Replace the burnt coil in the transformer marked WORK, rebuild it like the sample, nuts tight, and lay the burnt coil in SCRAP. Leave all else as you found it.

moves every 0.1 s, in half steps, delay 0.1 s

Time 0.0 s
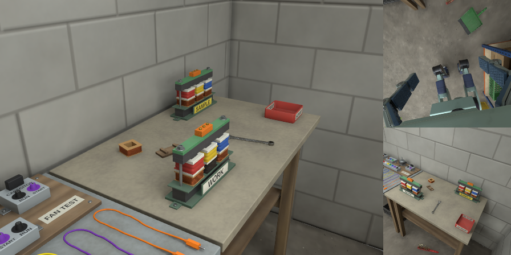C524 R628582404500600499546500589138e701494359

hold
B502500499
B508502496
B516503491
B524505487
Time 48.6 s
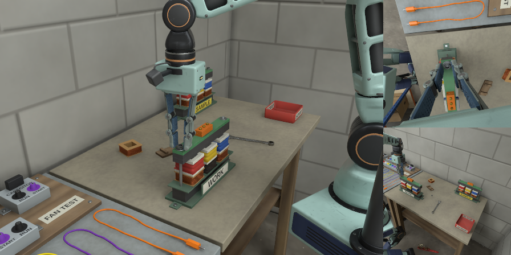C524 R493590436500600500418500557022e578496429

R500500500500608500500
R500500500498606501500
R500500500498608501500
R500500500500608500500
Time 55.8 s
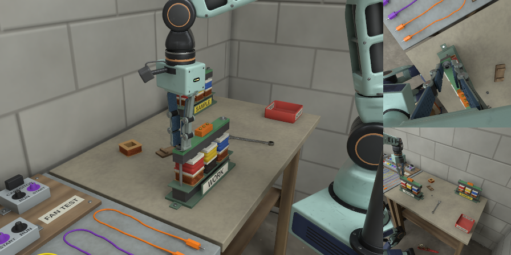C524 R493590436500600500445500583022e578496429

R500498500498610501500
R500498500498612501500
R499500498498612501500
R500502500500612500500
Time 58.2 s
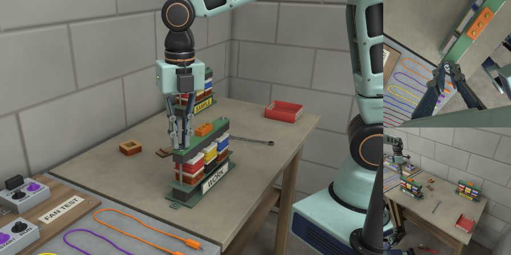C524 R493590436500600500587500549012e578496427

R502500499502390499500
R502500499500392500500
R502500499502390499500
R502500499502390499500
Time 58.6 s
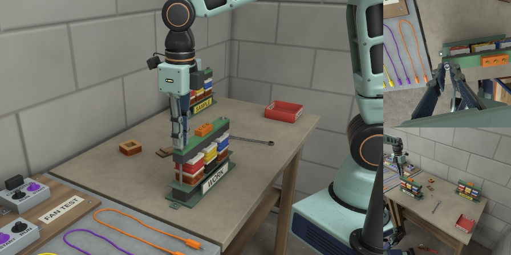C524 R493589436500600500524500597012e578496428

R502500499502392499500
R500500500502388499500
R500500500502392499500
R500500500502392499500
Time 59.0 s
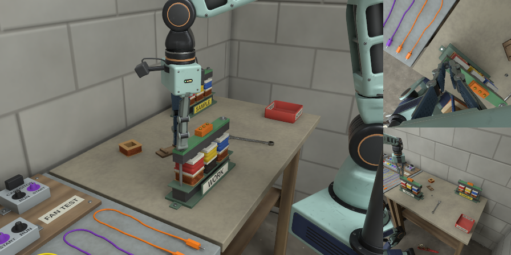C524 R493589436500600500454500589012e578496428

R500500500502390499500
R500500500502388499500
R500500500502390499500
R500500500502392499500
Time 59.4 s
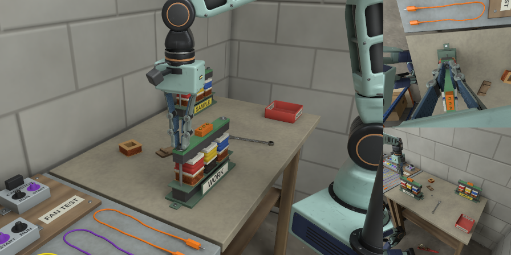C524 R493589436500600500402500518012e578496430

R500500500500390500500
R500500500500390500500
R501498502502398499500
R500496500502436499500
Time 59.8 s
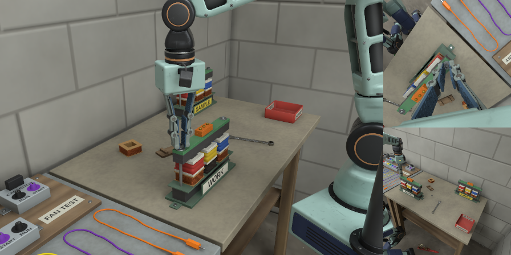C524 R493589436500600500414500449012e578496430

R500494500500478500500
hold
hold
R500500500500500500500
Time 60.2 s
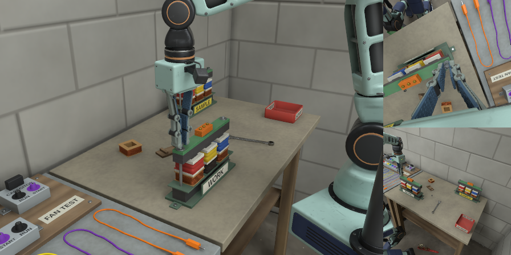C524 R493588436500600500432500427012e578496431

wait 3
Re501500515
Re501502524
R501502502e501502524
Re500504522
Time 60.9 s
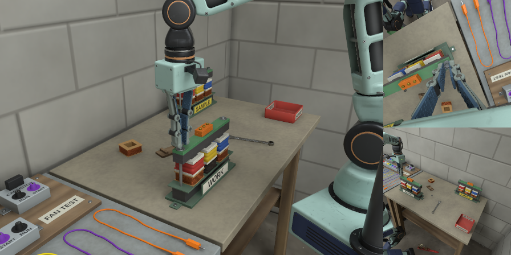C524 R493588436500600500432500427012e579496435

Re501504524
Re501506529
Re500506531
Re497508535
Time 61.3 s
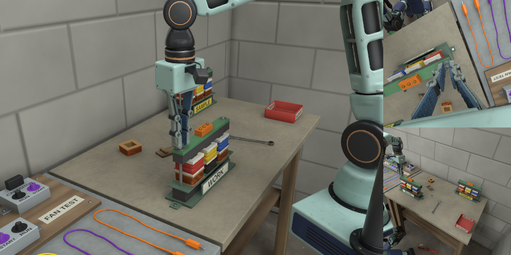C524 R493588436500600500432500427012e579497439

Re497510539
Re497512544
R502490499e500510533
R505466496500504500500e510500506
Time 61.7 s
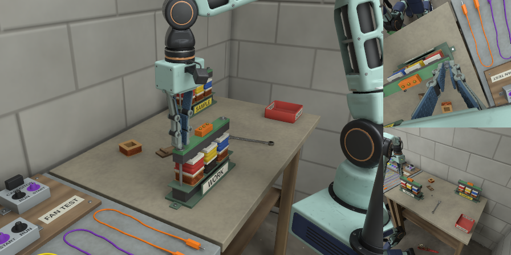C524 R493588436500600500432500427012e579499448

R515458484500522500500
R534476468500554500500
R543504457500578500500
R543530457500586500500
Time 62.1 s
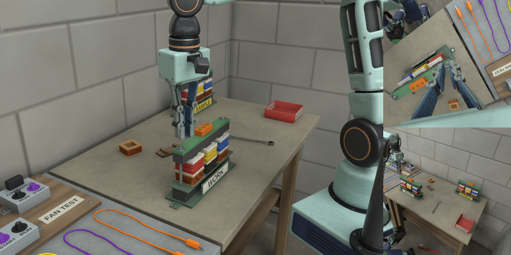C524 R498582431499600500414499448012e586495436

R539548461499588498500
R537554462497590499500
R535556463498590501500
R531558467500588500500
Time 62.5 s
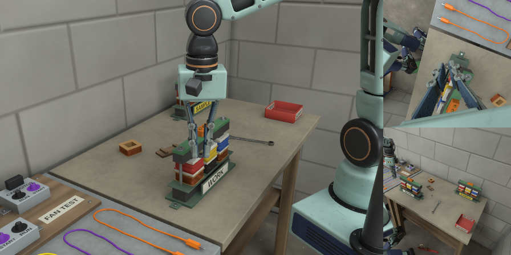C524 R505591423500600500400500503012e589494426

R525566474500574500500e494500516
R520582481498544501500e476504552
R513590489498518501500e457512572
R504596494e439520576
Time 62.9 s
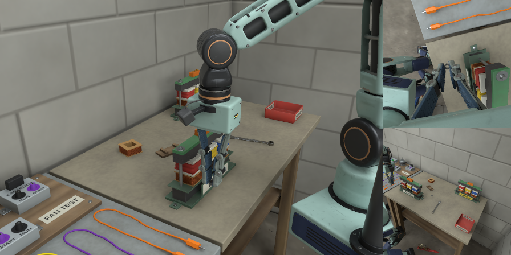C524 R512608417500600500415500553012e585495433

R498588496e438524561
R499566498e453518536
R500542500e469512519
R500526500501500502500e483506511
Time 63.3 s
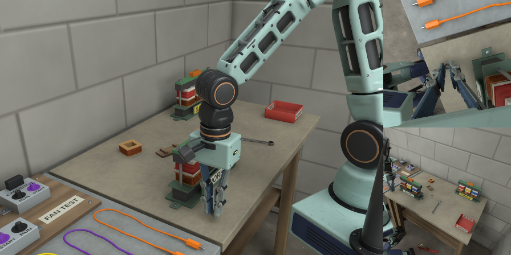C524 R512624416501600500416501554012e575499442

R500514500
R500506500
hold
hold
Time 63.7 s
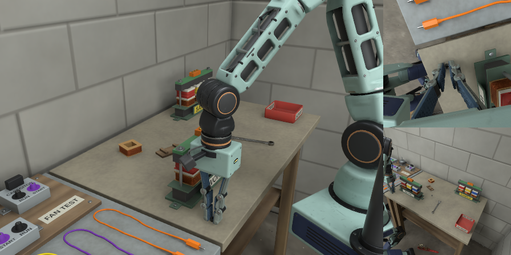C524 R512627416500600500416500554012e573499443

R500500500
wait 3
R500500500500500500512
hold
hold
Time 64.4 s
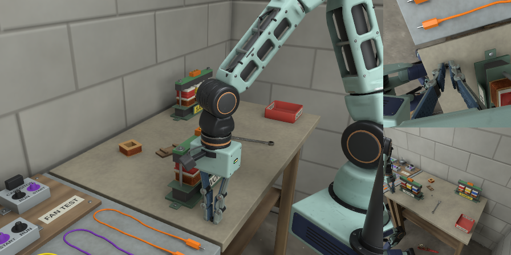C524 R512627416500600500416500554017e573499443

hold
hold
Re496504515
Re493508528
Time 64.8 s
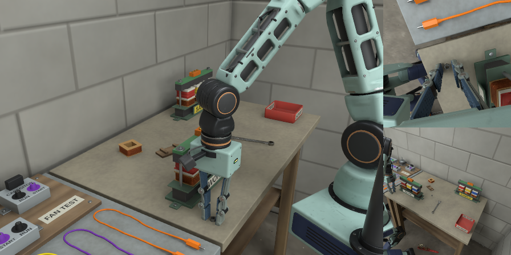C524 R512627416500600500416500554024e573500444

R500496500e498508528
R500474500e519498507
R500444500e541484484
R501418502e559476467
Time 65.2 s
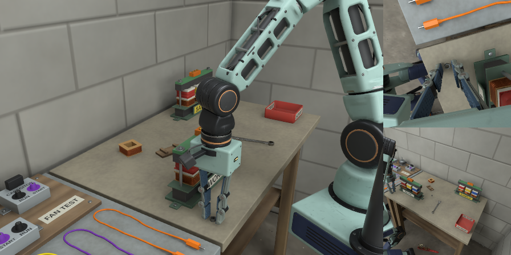C524 R512625416500600500416500554024e574500447

R501404502e566476457
R495398509e560480458
R489400519501500497522e541490478
R477410535e519498507
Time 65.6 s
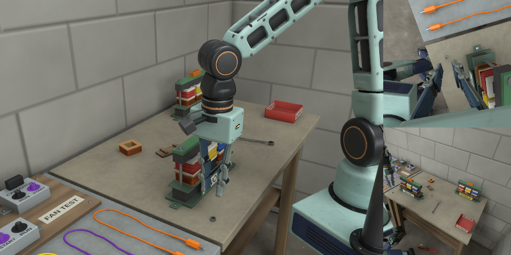C524 R511605417499600500416499554024e587495439

R465418552e503504521
R462432567
R463444580
R477458591
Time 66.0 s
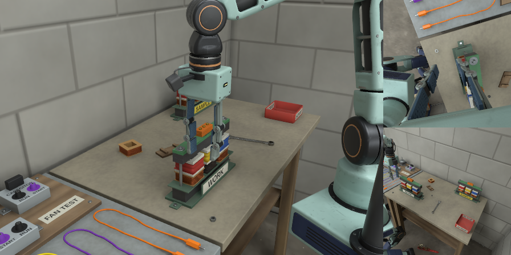C524 R505587427500600500416500554046e589496442

R496470597
R516482601
R529492593
R531498574
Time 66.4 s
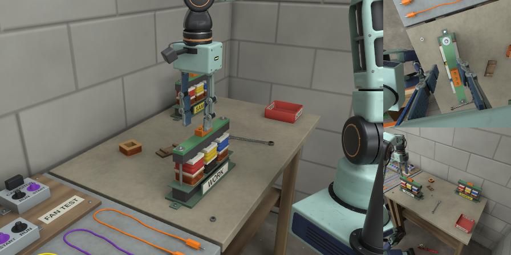C524 R504580450500600500416500554046e592498450

R524500550
R512502525
R504502509
R500500500
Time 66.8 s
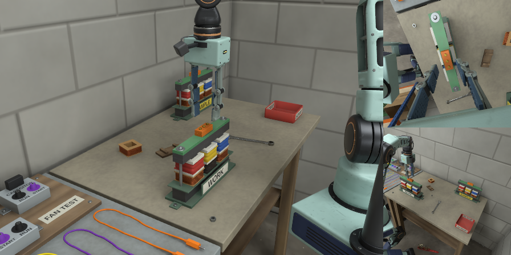C524 R509580460500600500416500554046e596498451

hold
R499504498
R496526495
R492548493
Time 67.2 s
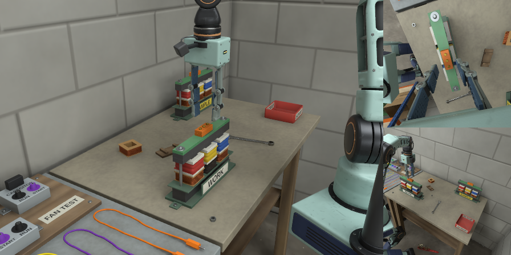C524 R509580460500600500416500554046e595498451

R493564495
R497566499
R500550500
R500532500
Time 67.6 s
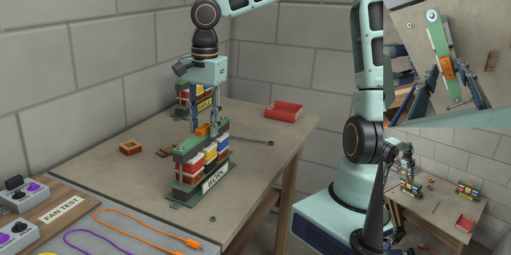C524 R508593459500600500416500554046e592499454

R500514500
hold
hold
R500500500500498500460
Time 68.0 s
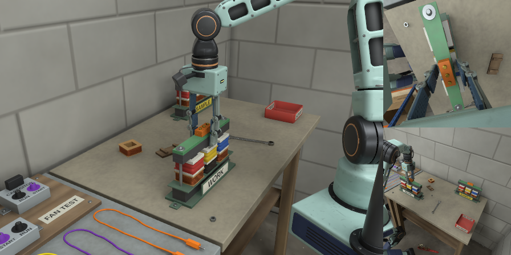C524 R508597459500600500416500554046e591500455

R500500500500498500460
R500500500500500500460
R500500500500500500464
hold
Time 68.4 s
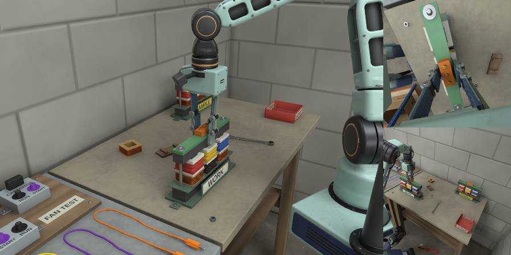C524 R508597459500600500415500553030e591500456

hold
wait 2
R500480500
R500460500
R497436499e512492488
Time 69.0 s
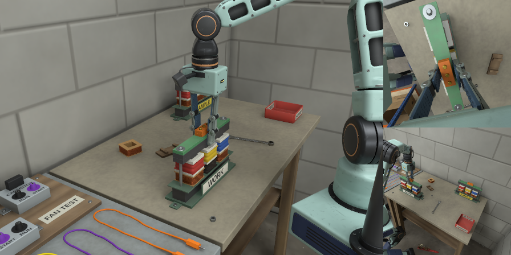C524 R508596459501600500415501553029e592499455

R500414504
R503420534
R508438567
R510468595
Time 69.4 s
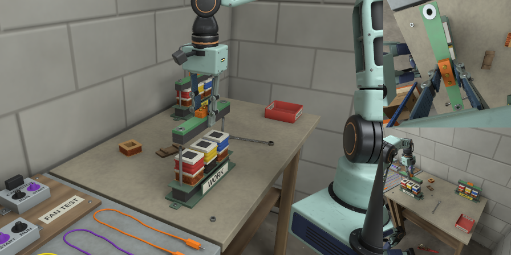C524 R508583461500600500415500553029e594498453

R511486606
R514504607
R514516602
R513526600
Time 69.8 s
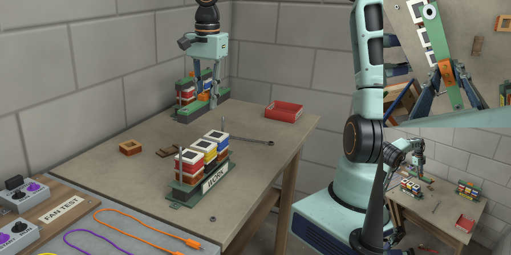C524 R510582483500600499415501553029e596502463

R511534597
R510538595
R511540592501502502500e499544558
R510540595e497546559
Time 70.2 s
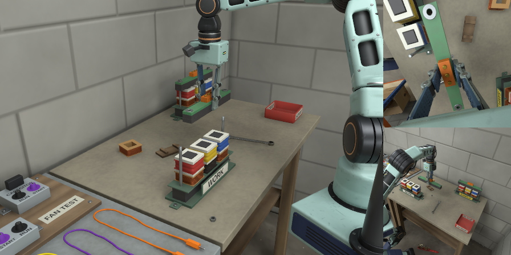C524 R513593507501600500415501553029e595513479

R511540592e493544550
R511538592e489544545
R511538592e488546544
R510538593
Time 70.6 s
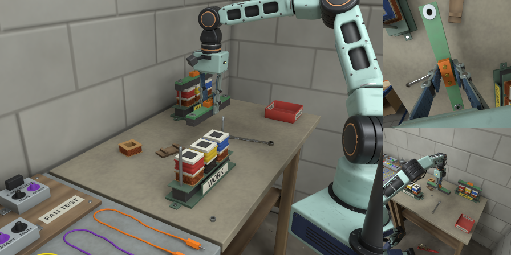C524 R516605528500600499415501553029e594524490

R509540587
R507552565
R505560538
R502546513
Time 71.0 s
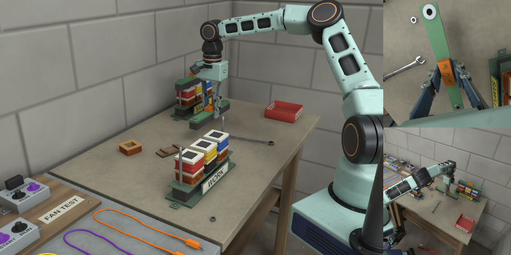C524 R518619545500600499416501554029e591534498

R498524501
R497508495
R498504496
hold
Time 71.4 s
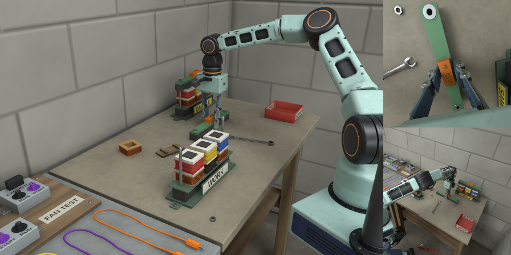C524 R518627545500600500415500553030e590536499

R502492499
hold
hold
R502488499
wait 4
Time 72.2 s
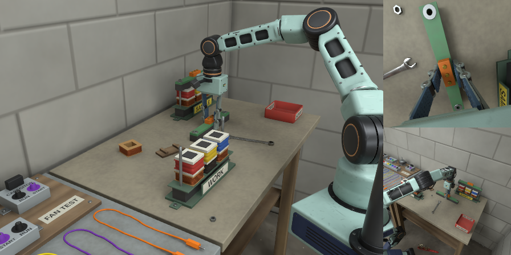C524 R518627545500600500415500553029e591536499

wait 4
R502498499500500500516
hold
hold
hold
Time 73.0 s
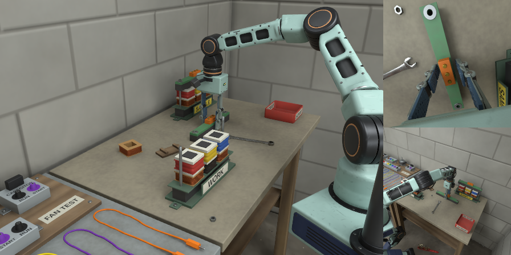C524 R518626545500600500415500553046e591536499

R501488497
R499460498
R499430494
R497412486
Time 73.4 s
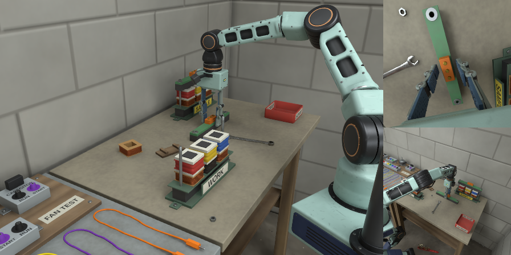C524 R518619545500600500415500553046e590533497

R497410466500500500524
R494426436
R490438416e514452460
R490444410e513454458
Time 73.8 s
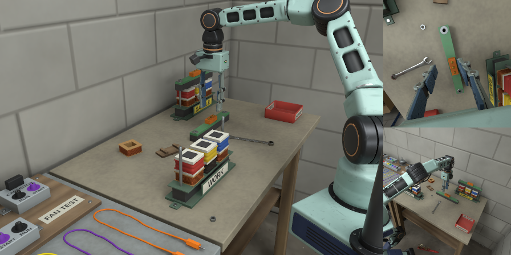C524 R517603535500600500415500553058e592525491

R490446410e511454455
R489446408
R489450408
R490456405
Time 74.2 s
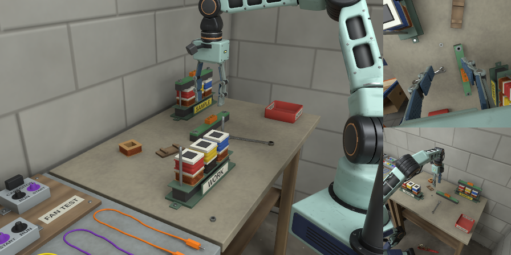C524 R514590513500600501416499553070e595512477

R491464402
R488472397
R487480395e501472453
R489488394
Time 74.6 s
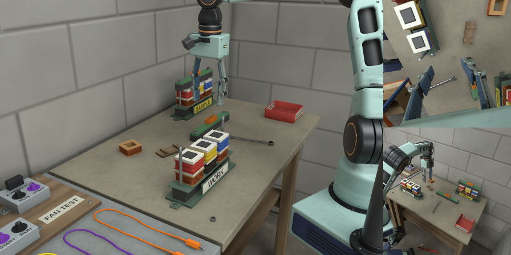C524 R511583491500600501416499554070e596504465

R489494394
R486500393
R489510399
R490528407
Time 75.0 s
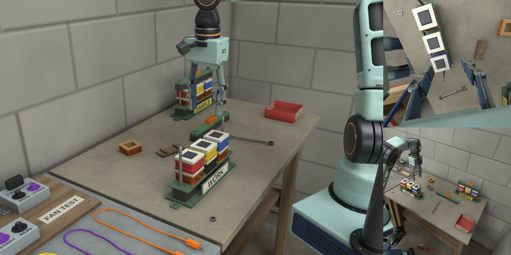C524 R509583471500600501416500554070e595500456

R493540430
R495546462
R497536488
R499518498
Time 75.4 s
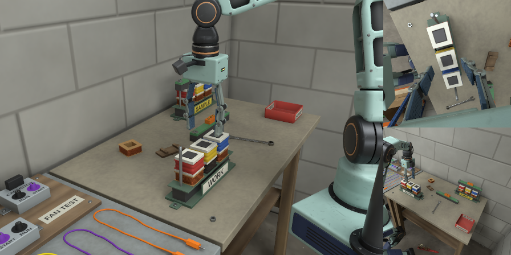C524 R508592458500600500416500554070e592498452

R500504500
hold
hold
hold
R500520500
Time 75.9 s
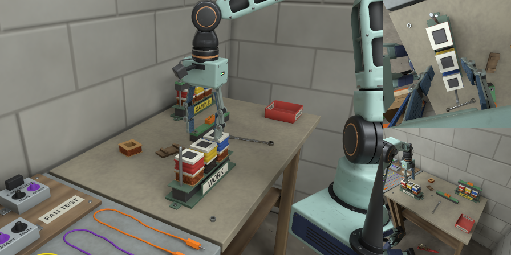C524 R508592458500600500416500554070e592498452

R498540501
R498550501
R500546500
R500534500
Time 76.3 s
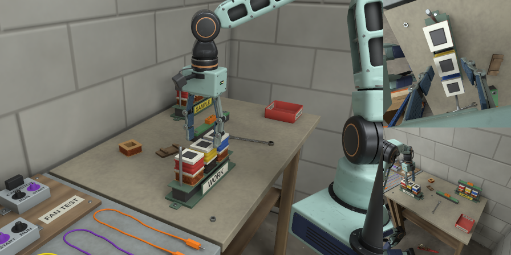C524 R508601458500600500416500554070e589500456

R500520500
hold
R501502502
R501500502500500500481
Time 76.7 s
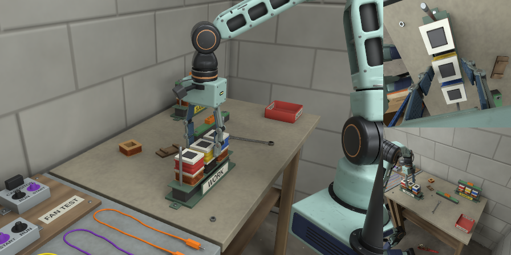C524 R508605458500600500416500554070e589501457

hold
hold
hold
hold
hold
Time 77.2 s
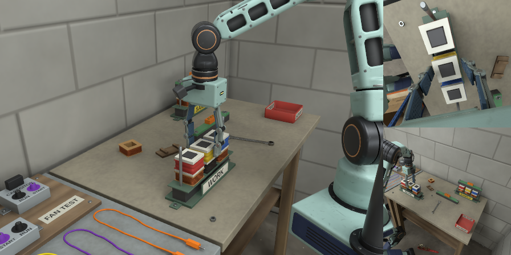C524 R508605458500600500416500554067e589501457

hold
hold
hold
R500500500500500500494
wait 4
R500470500e510496493
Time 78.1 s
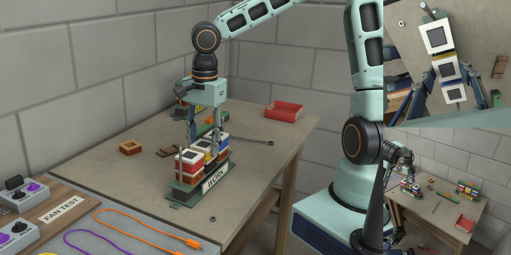C524 R508605458500600500416500554056e589501457

R496440500e515492484
R480424505e501496493
R458426514
R428456526
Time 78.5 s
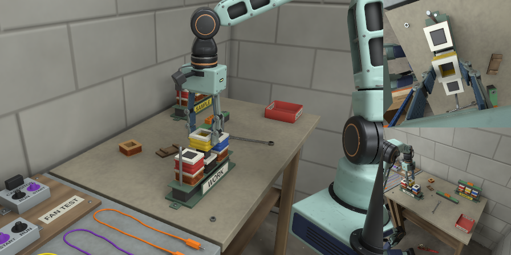C524 R505592459500600500416500554056e589500456

R411498532
R408538531
R418560528
R428572526
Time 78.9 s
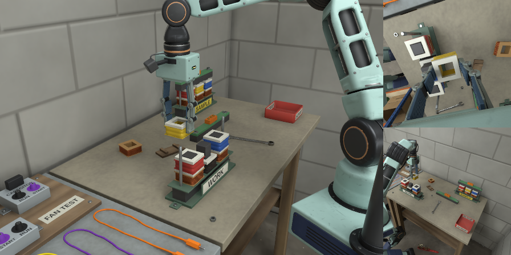C524 R487595466502600499416502554056e571511468

R438580523
R457588516e456548533
R476594510
R491578504
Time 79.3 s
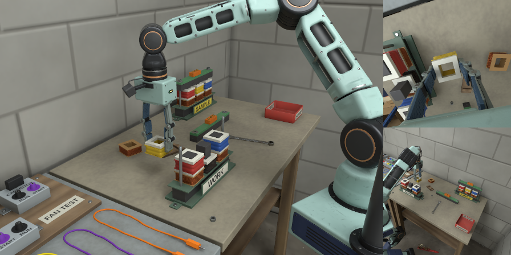C524 R476613470501600500415501553056e559522475

R498558501
R502532499
R501520497
R500508500
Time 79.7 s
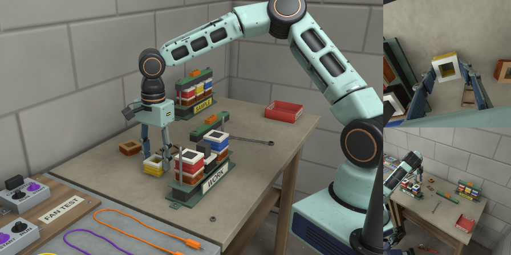C524 R475625470501600500416501553056e557524477

hold
hold
R500500500500500500514
hold
